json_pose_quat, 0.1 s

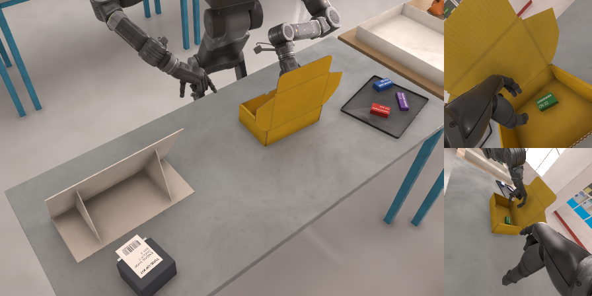R 402 -343 192, 7 16 -98, 41 89 18, 72, tips 15 -12 123, 16 106 124, 6 44 74, -10 40 67, -21 39 60. L 486 -24 132, 11 -1 -99, -99 2 -11, 48, tips 15 -15 124, 24 -78 125, 6 -78 125, -10 -41 63, -21 -39 56. Base. Camera 1461 -743 1117, -62 29 -73, 41 91 1
{"right": {"position": [0.402, -0.343, 0.192], "rotation": [0.019, 0.212, 0.973, 0.088], "gripper": 0.072, "thumb": [0.015, -0.012, 0.123], "index": [0.016, 0.106, 0.124], "middle": [0.006, 0.044, 0.074], "ring": [-0.010, 0.040, 0.067], "little": [-0.021, 0.039, 0.060]}, "left": {"position": [0.486, -0.024, 0.132], "rotation": [0.036, -0.699, 0.713, -0.039], "gripper": 0.048, "thumb": [0.015, -0.015, 0.124], "index": [0.024, -0.078, 0.125], "middle": [0.006, -0.078, 0.125], "ring": [-0.010, -0.041, 0.063], "little": [-0.021, -0.039, 0.056]}, "base": [0.000, 0.000, 0.000]}

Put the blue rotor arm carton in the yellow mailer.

{"right": {"position": [0.402, -0.343, 0.193], "rotation": [0.020, 0.211, 0.973, 0.087], "gripper": 0.071, "index": [0.016, 0.105, 0.124], "middle": [0.006, 0.043, 0.074]}, "left": {"position": [0.463, 0.027, 0.133], "rotation": [0.029, -0.702, 0.710, -0.032], "ring": [-0.010, -0.040, 0.065], "little": [-0.021, -0.040, 0.059]}}
